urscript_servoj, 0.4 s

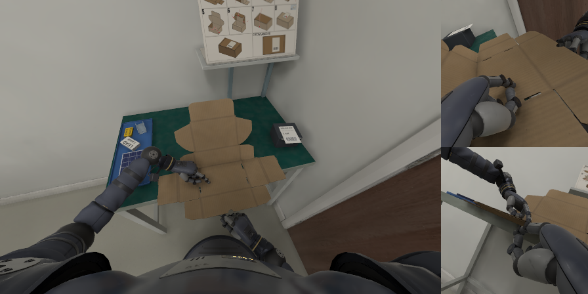R joints -38 8 -14 99 125 -39 -125, 261 -16 682, 43 65 -63, 56 35 75, 0, tips 33 78 94, 29 109 121, 5 40 64, -10 38 59, -22 37 55. L joints 17 34 -30 95 85 -76 -50, 403 117 743, -27 -24 -93, -22 96 -18, 0, tips 32 -78 94, 29 -111 121, 6 -40 64, -10 -38 58, -22 -37 55. Torso joints 664. Base. Head 0 52. Camera 124 0 1369, 62 0 -79, 0 -100 0
servoj([-0.6665, 0.1381, -0.2399, 1.7245, 2.1864, -0.6829, -2.1752]) # right
rq_move(255) # right
set_thumb([0.033, 0.078, 0.094]) # right
set_index([0.029, 0.109, 0.121]) # right
set_middle([0.005, 0.040, 0.064]) # right
set_ring([-0.010, 0.038, 0.059]) # right
set_little([-0.022, 0.037, 0.055]) # right
servoj([0.2910, 0.5883, -0.5264, 1.6620, 1.4816, -1.3187, -0.8660]) # left
rq_move(255) # left
set_thumb([0.032, -0.078, 0.094]) # left
set_index([0.029, -0.111, 0.121]) # left
set_middle([0.006, -0.040, 0.064]) # left
set_ring([-0.010, -0.038, 0.058]) # left
set_little([-0.022, -0.037, 0.055]) # left
set_torso([0.664])
set_base([0.000, 0.000, 0.0000])
set_head([0.0005, 0.9076])

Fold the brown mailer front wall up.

servoj([-0.6866, 0.1918, -0.2828, 1.8571, 2.2085, -0.5950, -2.1881]) # right
set_thumb([0.033, 0.079, 0.095]) # right
set_index([0.028, 0.109, 0.121]) # right
set_ring([-0.010, 0.037, 0.059]) # right
servoj([0.2978, 0.5853, -0.5427, 1.6560, 1.4498, -1.3182, -0.8447]) # left
set_index([0.023, -0.102, 0.124]) # left
set_head([0.0011, 0.9055])
